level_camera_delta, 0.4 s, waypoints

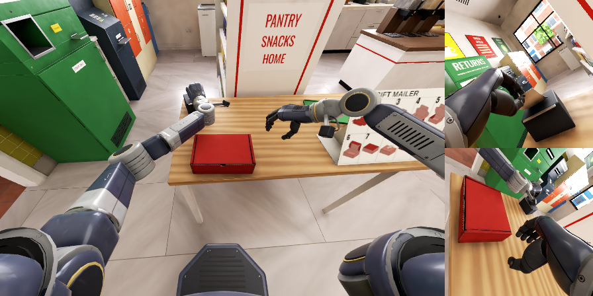R 200 382 396, -13 98 17, -81 -21 55, 47, tips 15 16 124, 21 78 125, 4 78 125, -13 79 122, -27 81 109. L -130 405 694, -27 64 72, 22 77 -60, 0, tips 16 -44 122, 23 -55 124, 5 -54 123, -10 -43 56, -22 -41 51. Base. Head 0 50. Camera 1346, 0 77 64, 100 0 0

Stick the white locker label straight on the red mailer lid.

R500500500500500500501t500500500i500500500m500500500r500500500l500501500 L505452489515500506500t500497499i500503499m500502499r500500500l501499499 B500500500 E499500
